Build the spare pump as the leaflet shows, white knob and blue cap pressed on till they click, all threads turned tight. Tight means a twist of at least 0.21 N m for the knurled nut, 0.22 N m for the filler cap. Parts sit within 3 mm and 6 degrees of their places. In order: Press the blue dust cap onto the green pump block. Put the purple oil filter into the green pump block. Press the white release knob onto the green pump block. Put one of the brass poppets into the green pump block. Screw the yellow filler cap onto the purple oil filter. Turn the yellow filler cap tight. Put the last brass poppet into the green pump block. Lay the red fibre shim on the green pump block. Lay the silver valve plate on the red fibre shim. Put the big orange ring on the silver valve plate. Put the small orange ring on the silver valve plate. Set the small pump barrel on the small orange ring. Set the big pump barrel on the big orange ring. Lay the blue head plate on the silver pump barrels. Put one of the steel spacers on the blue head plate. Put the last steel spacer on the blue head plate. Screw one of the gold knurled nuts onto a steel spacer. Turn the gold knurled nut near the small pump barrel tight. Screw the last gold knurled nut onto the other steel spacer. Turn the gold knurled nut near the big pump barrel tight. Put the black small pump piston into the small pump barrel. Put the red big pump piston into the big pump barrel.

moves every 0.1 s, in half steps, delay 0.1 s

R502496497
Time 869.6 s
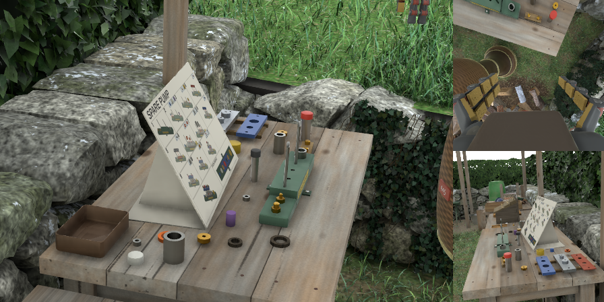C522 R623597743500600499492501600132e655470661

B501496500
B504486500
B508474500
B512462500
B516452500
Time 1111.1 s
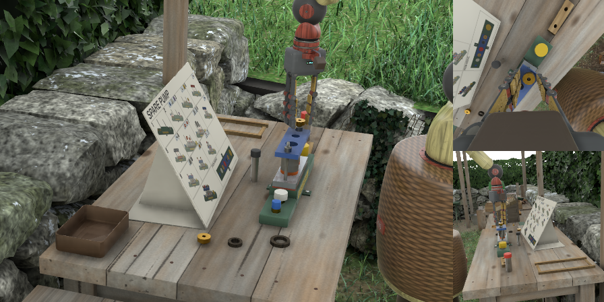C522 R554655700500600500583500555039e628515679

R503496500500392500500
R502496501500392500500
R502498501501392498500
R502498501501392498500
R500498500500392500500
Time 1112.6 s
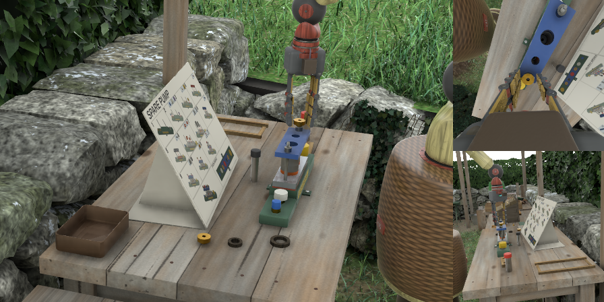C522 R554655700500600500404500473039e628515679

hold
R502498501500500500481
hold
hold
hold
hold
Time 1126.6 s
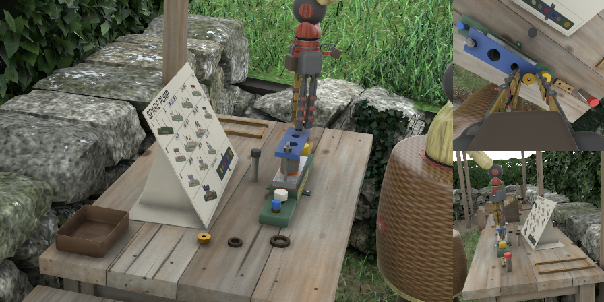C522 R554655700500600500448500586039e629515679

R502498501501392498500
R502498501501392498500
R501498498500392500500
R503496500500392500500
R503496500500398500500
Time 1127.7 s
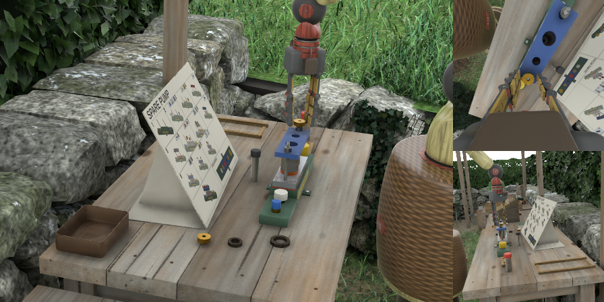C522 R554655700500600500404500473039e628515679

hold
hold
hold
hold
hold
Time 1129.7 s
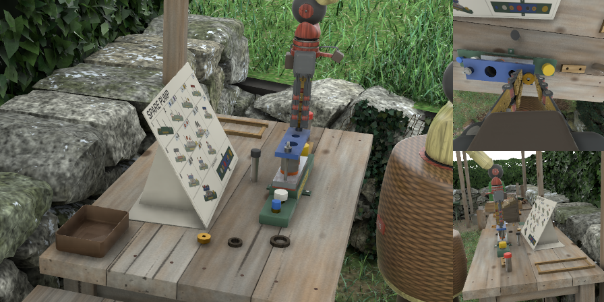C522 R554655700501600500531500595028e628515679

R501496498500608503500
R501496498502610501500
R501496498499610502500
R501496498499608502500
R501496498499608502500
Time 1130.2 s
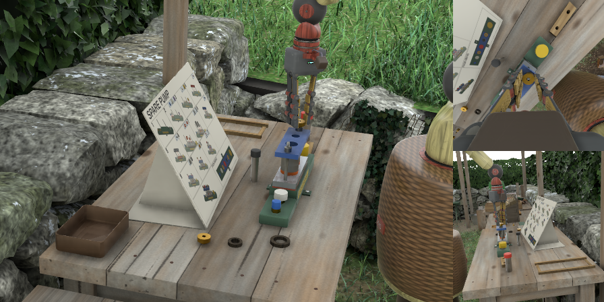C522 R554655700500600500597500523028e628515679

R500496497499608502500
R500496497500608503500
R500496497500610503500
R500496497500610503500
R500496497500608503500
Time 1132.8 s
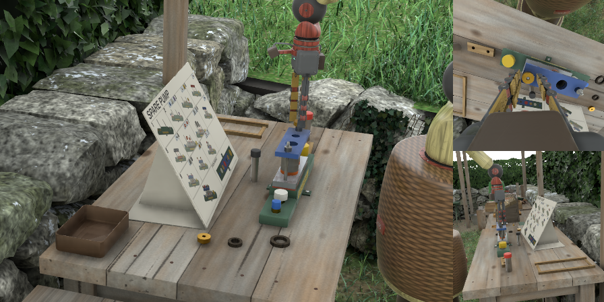C522 R553651700500600500510500400039e632514678

R482438465500476500500
R469464452500466500500
R461492440500456500500
R454512427498446499500
R447520416498440499500
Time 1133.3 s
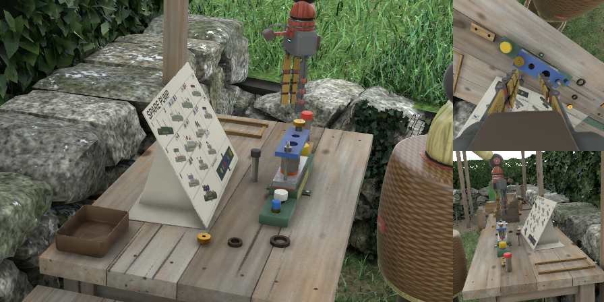C522 R546642688500600500539500408050e630513675

R445526412500436500500
R446526411499436502500
R449526413496438502500
R451528417496440502500
R448532417499440502500
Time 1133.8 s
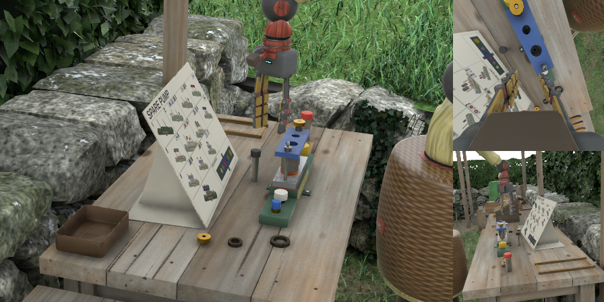C522 R531649664501600500583500445050e614518670

R447536416499438502500
R445540415499438502500
R445540415497438500500
R447538416497438500500
R447538416499438502500
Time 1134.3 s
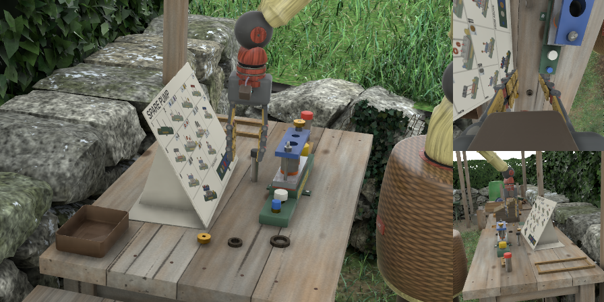C522 R517659640501600501600499499050e595527659

R447538416497436503500
R447538416497438503500
R450540424499444502500
R459544433499450502500
R468556451497462500500
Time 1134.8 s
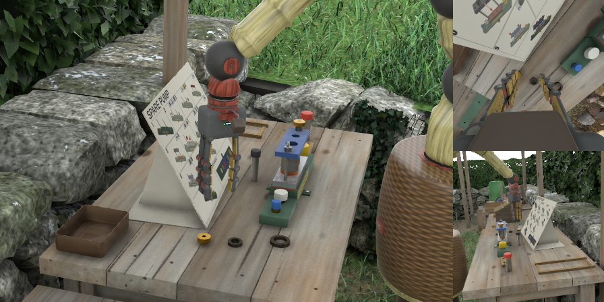C522 R503671618501600501585499552050e581540647

R478564467497472500500
R490562484
R498550496497496503500
R502526504
R502506504
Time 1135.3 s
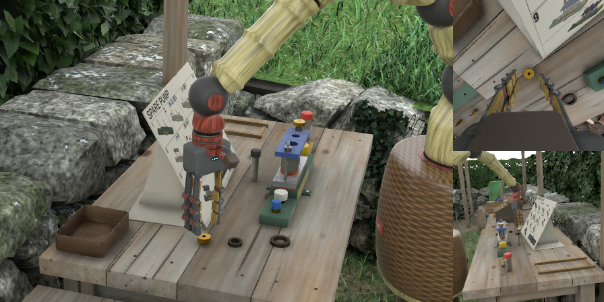C522 R498686611501600500575500566050e573549643

hold
hold
R502508501
R503518503
R503522503
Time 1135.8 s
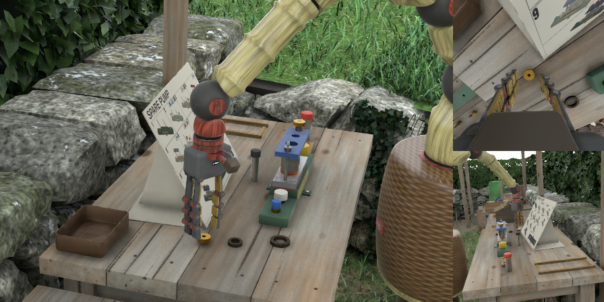C522 R498688611500600500575500566050e572550642

R502516504
R502512504
R503508503
R502504501
hold
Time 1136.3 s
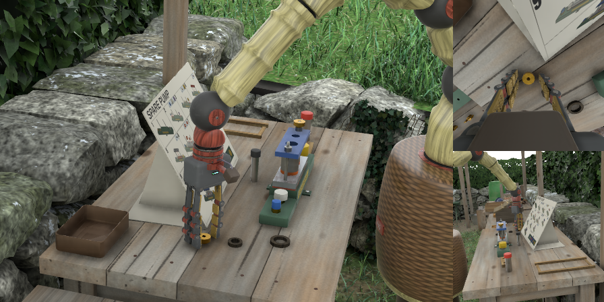C522 R499693612500600500575500566050e571553642

hold
R502496501500498500460
R503496503500498500460
R503496503500500500460
hold
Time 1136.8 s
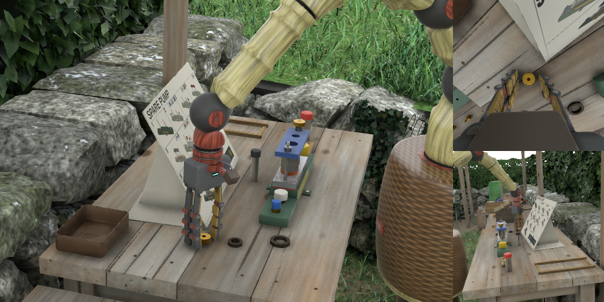C522 R498693612500600500575500567049e571553642

R502496501500500500460
R502496501500500500460
hold
hold
hold
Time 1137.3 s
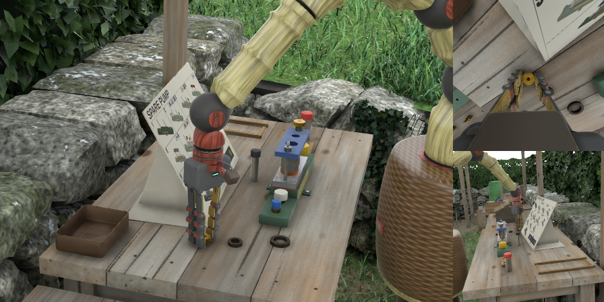C522 R498693611500600500575500566028e571553642

hold
hold
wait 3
R502494504
hold
hold
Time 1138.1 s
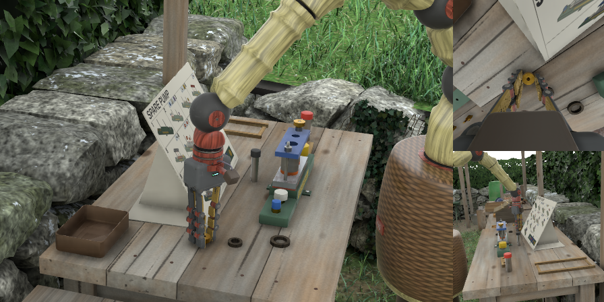C522 R498692612500600500575500566028e571553642

hold
R503472503500498500500
R508446506500490500500
R515434517499472502500
R527442530500452500500
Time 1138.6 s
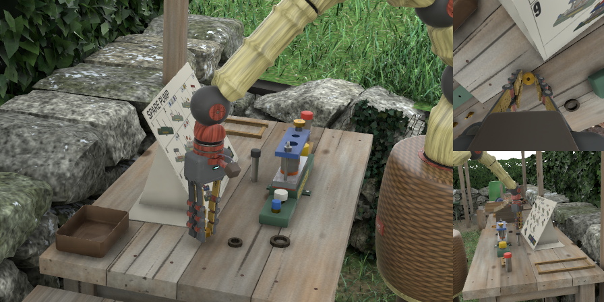C522 R499686612500600500571500571028e575547644

R533448539501434498500
R538454546501422498500
R542458547501416498500
R544458548503414500500
R544458548503414500500
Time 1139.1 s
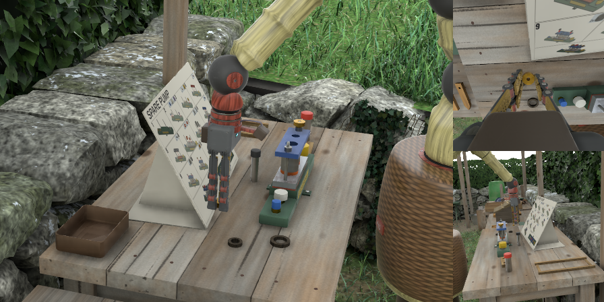C522 R509673623499600499511501599028e587535652

R544458548501414498500
R542458549501414498500
R542458549501414498500
R544456548501412498500
R541456548503412500500
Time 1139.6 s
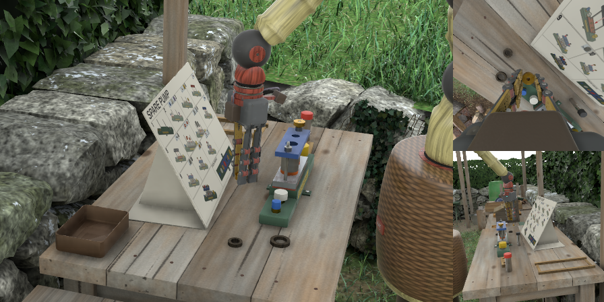C522 R520663636499600499435500576028e600525660

R541456548503414500500
R542458547501414498500
R544458548501414498500
R542458549501414498500
R542456549503414500500
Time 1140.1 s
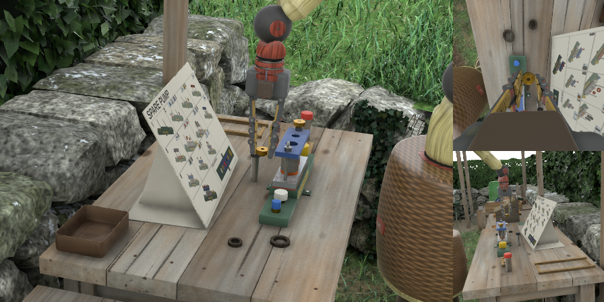C522 R531652648499600499400499505028e615518667

R541456548503414500500
R541460545501416498500
R537464543501422498500
R532480536501434498500
R526500531501446498500
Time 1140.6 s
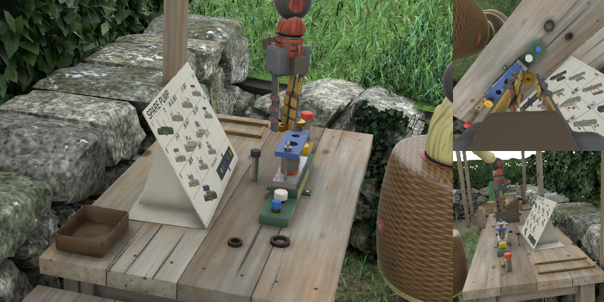C522 R541642660499600499424499435028e629514671

R518522522501464498500
R510532513502480501500
R506522505502490501500
hold
hold
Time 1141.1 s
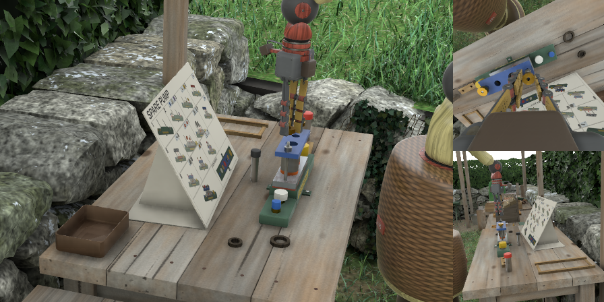C522 R544648664500600500443500418028e628514671

hold
R502504504
R500510503
R502514501
R502512501
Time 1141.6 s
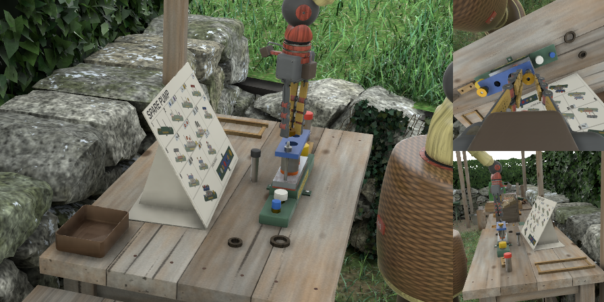C522 R544649664500600500443500418028e626515671

R503512503
R503510503
R503510503
R503510503
R502508501
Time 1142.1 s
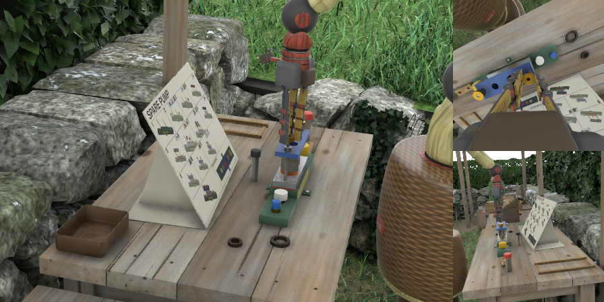C522 R545653664500600500443500418028e624516671

R502506501
hold
hold
R502498501500544500500
R502498501500590500500
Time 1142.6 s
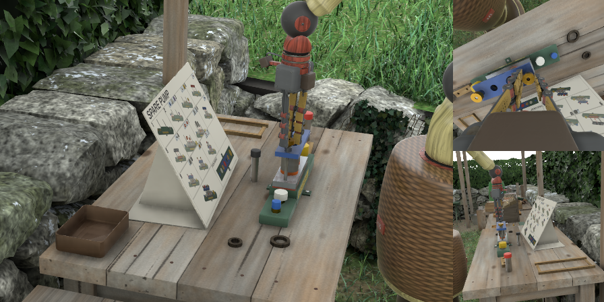C522 R545655664500600500440500420028e623516671

R502498501499606502500
R502498501499606502500
R502498501499608502500
R502498501499608502500
R502498501499608502500
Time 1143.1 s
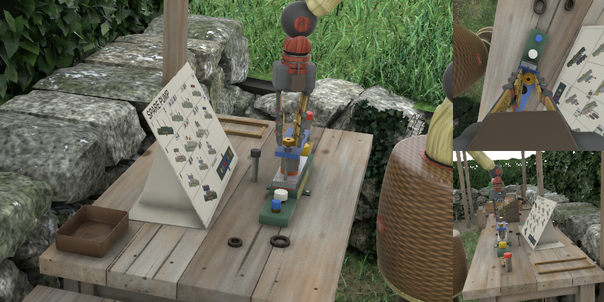C522 R545655664500600500400500507028e623516671

R502498501499608502500
R500498500499608502500
R500498500499606502500
R500498500500606503500
R500498500500608503500
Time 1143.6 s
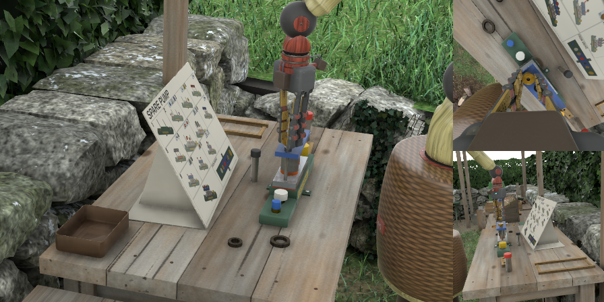C522 R545655664501600500452500588028e623516671

R499498502500608503500
R499498502500608503500
R499498502500608503500
R499498502500608503500
R499498502500606503500
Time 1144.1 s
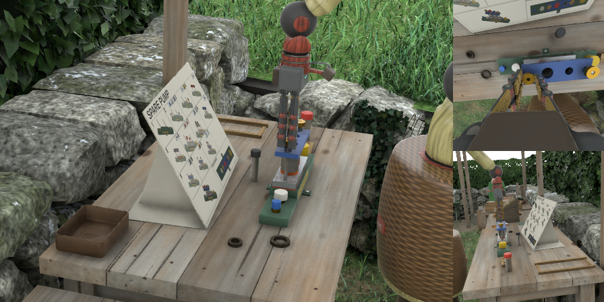C522 R545655664501600500549500587028e623516671

R500498503500606503500
R500498503500608503500
R500496503499608502500
R500496503499608502500
R500496503500608503500
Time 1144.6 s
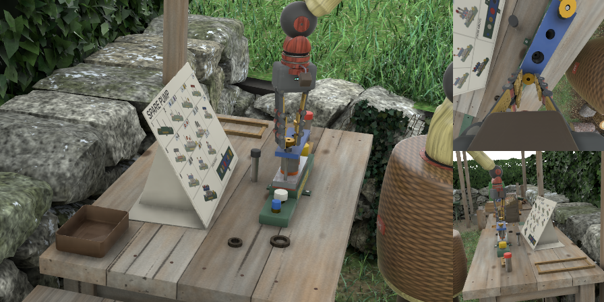C522 R545655664501600499600499505028e623516671

R500496503500606503500
R500496503500606503500
R500496503502608501500
R500496503502600501500
R502496504500562503500
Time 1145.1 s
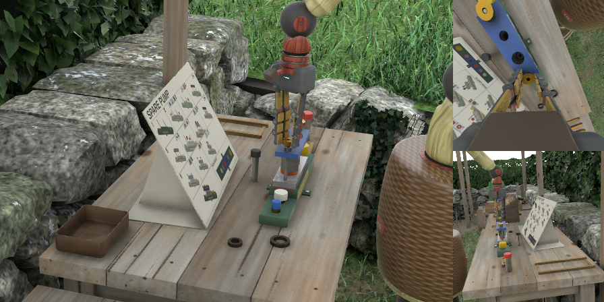C522 R545655664501600500558499419028e623516671

R502496504502522501500
R502496504502504501500
hold
R502496504502500501511
Re486494499
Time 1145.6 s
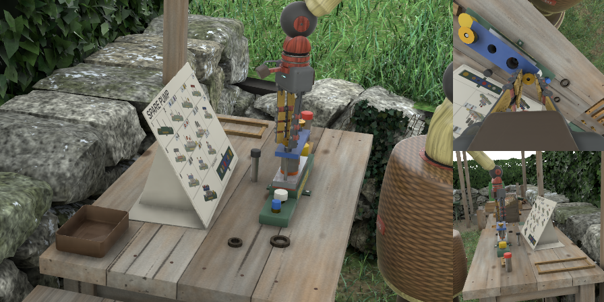C522 R545655664500600499542499409028e623516671

hold
hold
hold
hold
R503498500500492500500
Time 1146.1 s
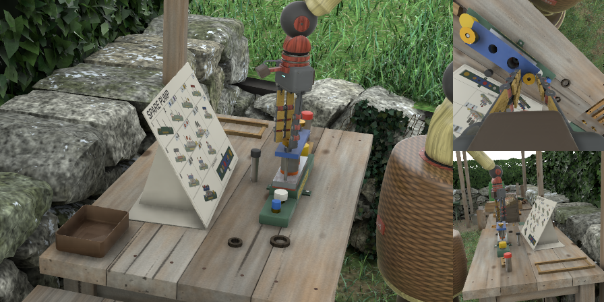C522 R545655664500600500542500409039e623516671

R503498500500454500500
R502498501500414500500
R502498501500396500500
R502498501500392500500
R502498501500392500500
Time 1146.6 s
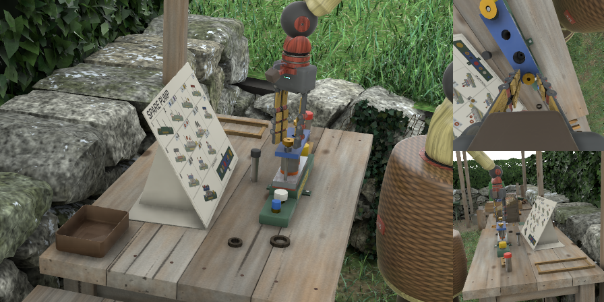C522 R545655664500600500587500452039e623516671

R502496504500392500500
R502496504500392500500
R502496501500392500500
R502498501501392498500
R502498501501392498500
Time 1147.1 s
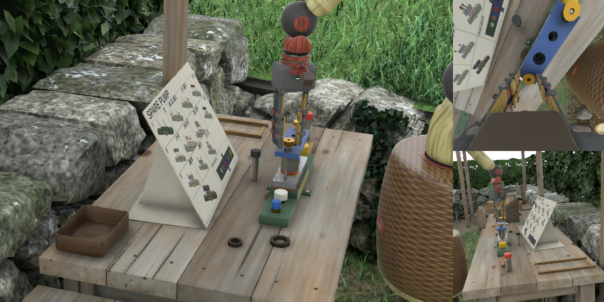C522 R545655664500600500587500549039e623516671

R502498501500392500500
R503496503500392500500
R503496503500392500500
R503498503500392500500
R500498503500392500500
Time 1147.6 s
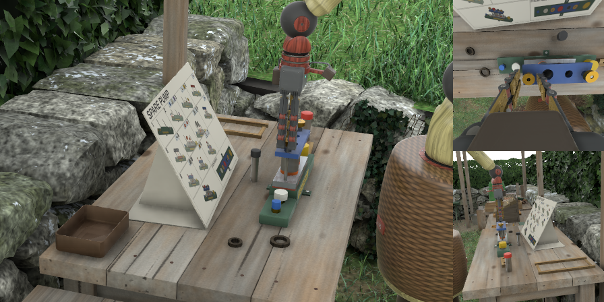C522 R545655664500600500505500600039e623516671

R500498503500392500500
R502496501500392500500
R503496503500392500500
R503496503500392500500
R502498501500392500500
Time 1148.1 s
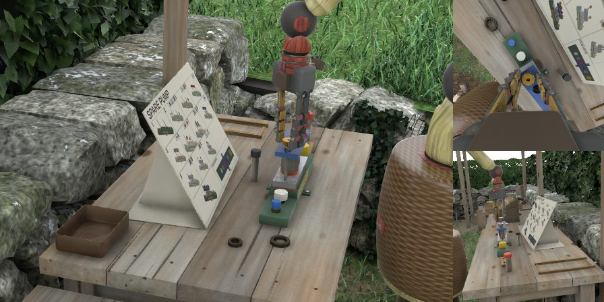C522 R545655664500600500418500557039e623516671

R502498501500392500500
R502498501500398500500
R502496501502436501500
hold
R503498503
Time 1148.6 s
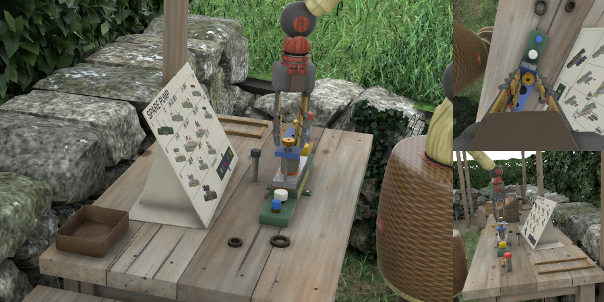C522 R544655664500600500402500481039e623516671

R503498503500500500481
hold
hold
hold
hold
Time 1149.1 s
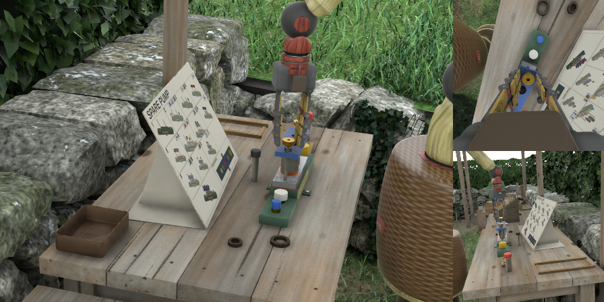C522 R545655664500600500402500481037e623516671

hold
hold
hold
hold
hold
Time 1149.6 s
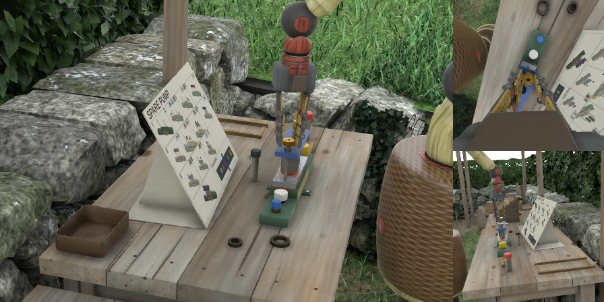C522 R545655664500600500402500481028e623516671

R502498501500508500500
R502498501500546500500
R502498501497586500500
R502498501499604502500
R502496501499606502500
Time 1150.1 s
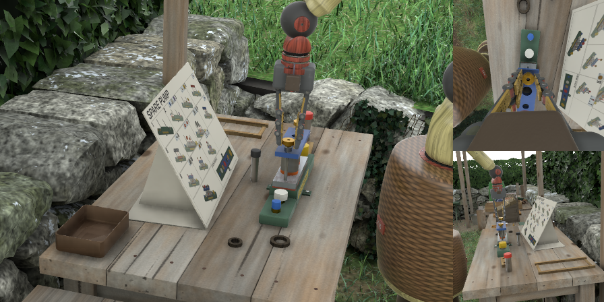C522 R545655664500600500406500533028e623516671

R502496501499608502490
R502496501499608502500
R502496501499608502500
R502496501499608502500
R502496501499608502500
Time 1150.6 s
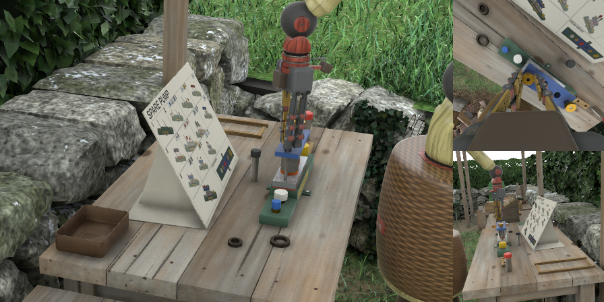C522 R545655664500600500478500598027e623516671

R502496501499610502500
R502496501499610502500
R502496501499608502500
R500496500499608502500
R500496500499608502500
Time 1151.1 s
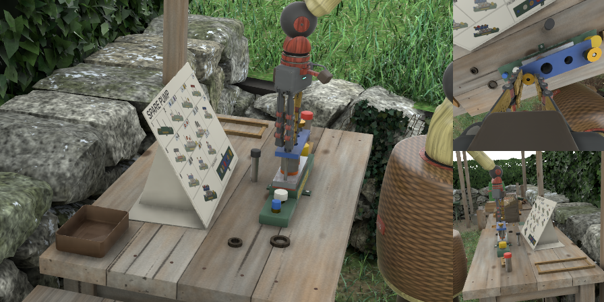C522 R545655664501600500572500570027e622516671

R499496502500608503500
R499496502500608503500
R499496502500608503500
R500496503499608502500
R500496503500608503500
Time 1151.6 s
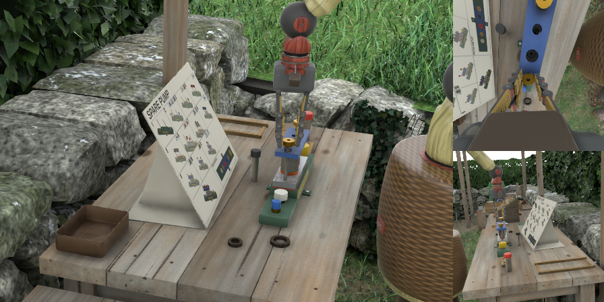C522 R545655664501600500597499476027e622516671

R500496503500608503500
R500496503500608503500
R500496503500602503500
R500496503500564503500
hold
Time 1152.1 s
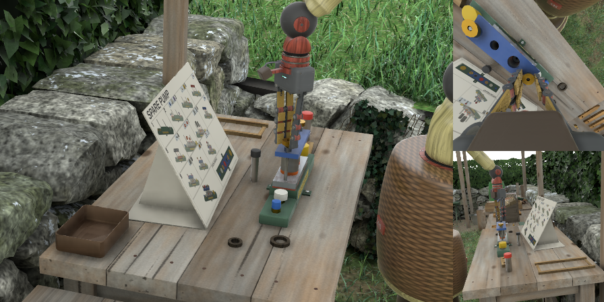C522 R545655664500600500544499410027e623516671

R500496503500504500500
hold
hold
R500496503502498501511
hold
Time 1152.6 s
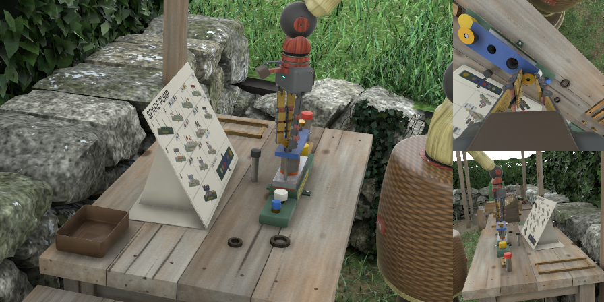C522 R545655664501600500542500409027e622516671

hold
hold
R503496503
hold
R503496503499492502500
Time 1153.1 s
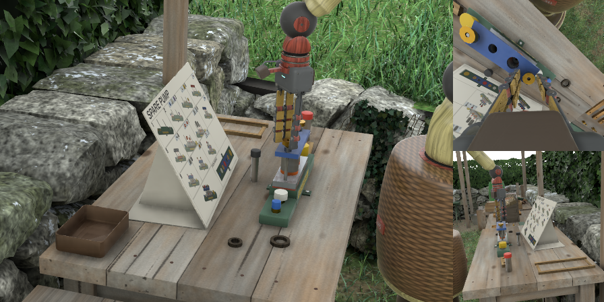C522 R545655664500600500542500409039e623516671

R502498501500456500500
R502498501500414500500
R502498501500394500500
R503496503500392500500
R503496503500392500500
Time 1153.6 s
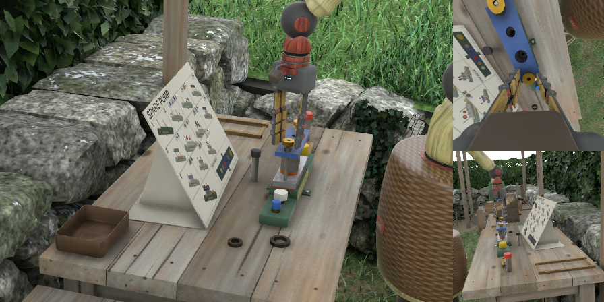C522 R545655664500600500592500461039e623516671

R503496503500392500500
R500498503501392498500
R500498503501392498500
R502498501500392500500
R503496503500392500500
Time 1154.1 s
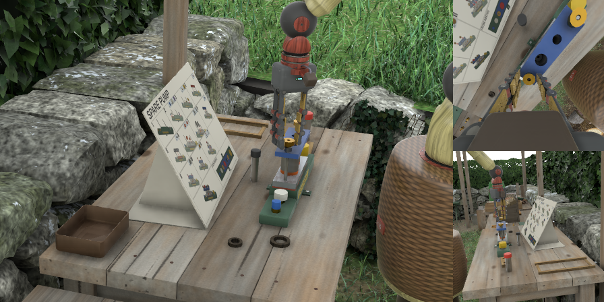C522 R544655664500600500582500558039e623516671

R503496503500392500500
R502496501500392500500
R502498501500392500500
R502498501500392500500
R503498503501392498500
